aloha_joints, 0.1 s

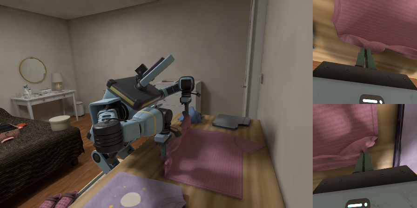R joints 130 56 -94 136 -84 89 -100, 364 -215 875, -2 0 -100, 0 -100 0, 3. L joints 142 58 -88 134 109 -96 77, 366 230 967, 2 0 -100, 0 -100 0, 6. Torso joints 330. Base. Camera 680 -947 1333, -41 88 -24, 91 42 -4
[2.473, 1.020, -1.530, 2.336, 1.909, -1.679, 1.341, 0.05, 2.273, 0.980, -1.648, 2.375, -1.466, 1.546, -1.751, 0.03, 0.330, 0.000, 0.000, 0.000]

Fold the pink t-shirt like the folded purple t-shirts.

[2.433, 0.973, -1.548, 2.218, 1.907, -1.701, 1.272, 0.07, 2.255, 0.963, -1.649, 2.292, -1.421, 1.558, -1.817, 0.01, 0.330, 0.000, 0.000, 0.000]
